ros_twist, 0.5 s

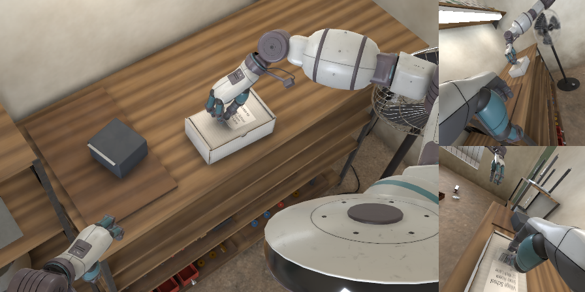R 623 -340 965, 4 12 -99, 32 94 13, 0, tips 22 48 153, 30 67 155, 6 65 155. L 491 153 1003, 12 -23 -97, -41 88 -26, 76, tips 21 -10 153, 30 -106 155, 6 -106 155. Base. Camera 26 310 2158, 37 -40 -84, -68 -74 5

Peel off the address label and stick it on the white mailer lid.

right_twist: {linear: {x: 0.000, y: -0.001, z: 0.002}, angular: {x: -0.01, y: 0.00, z: 0.00}}
right_gripper: {position: 0.000}
right_thumb: {thumb_x: 0.001, thumb_y: -0.002, thumb_z: 0.001}
right_index: {index_x: -0.001, index_y: 0.005, index_z: 0.003}
right_middle: {middle_x: 0.000, middle_y: 0.000, middle_z: 0.000}
left_twist: {linear: {x: 0.000, y: 0.000, z: 0.000}, angular: {x: 0.00, y: 0.00, z: 0.00}}
left_gripper: {position: 0.075}
left_thumb: {thumb_x: 0.000, thumb_y: 0.000, thumb_z: 0.000}
left_index: {index_x: 0.000, index_y: 0.000, index_z: 0.000}
left_middle: {middle_x: 0.000, middle_y: 0.000, middle_z: 0.000}
cmd_vel: {linear: {x: 0.000, y: 0.000}, angular: {z: 0.000}}
